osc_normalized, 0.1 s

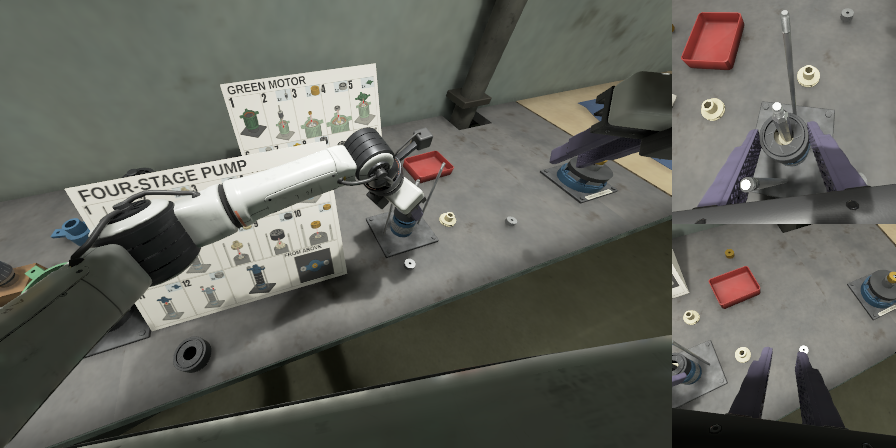R 408 -446 282, 52 -23 -82, -41 -91 0, 29. L 498 -240 98, 26 -52 -81, -90 -44 -1, 57. Base. Camera 143 -12 529, 60 -10 -79, -16 -99 0

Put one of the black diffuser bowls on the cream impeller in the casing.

[0.000, 0.000, 0.000, 0.000, 0.000, 0.000, 0.55, -0.004, 0.000, -0.019, 0.000, 0.000, 0.000, 0.27, 0.000, 0.000, 0.000]
